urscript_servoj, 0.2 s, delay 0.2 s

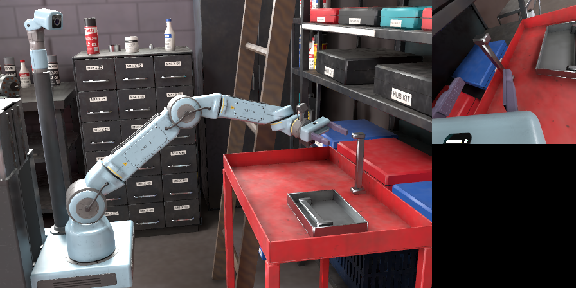R joints -11 47 -8 58 -98 73 -87, 795 -84 954, 49 -85 -21, -87 -45 -20, 72. Torso joints 282. Base. Camera 286 -1366 1349, 13 95 -28, 99 -14 -4
servoj([-0.1861, 0.8251, -0.1410, 1.0168, -1.7174, 1.2684, -1.5229])
rq_move(0)
set_torso([0.282])
set_base([0.000, 0.000, 0.0000])

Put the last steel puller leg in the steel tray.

servoj([-0.1512, 0.8153, -0.1152, 1.0736, -1.7160, 1.1959, -1.6823])
